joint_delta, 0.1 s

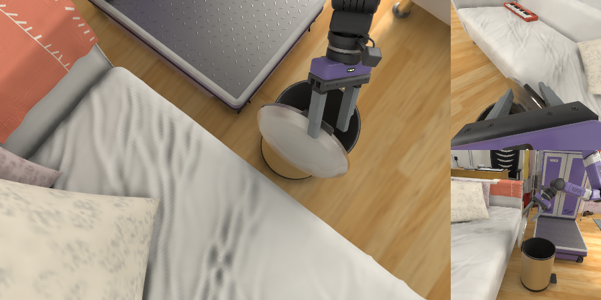R joints 110 -36 -51 134 -13 -63 130, 624 -288 596, 41 -60 -69, -53 -77 35, 64. Torso joints 213. Camera 584 -560 1306, -13 15 -98, 78 62 -1

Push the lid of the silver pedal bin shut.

R437451541514481554473499
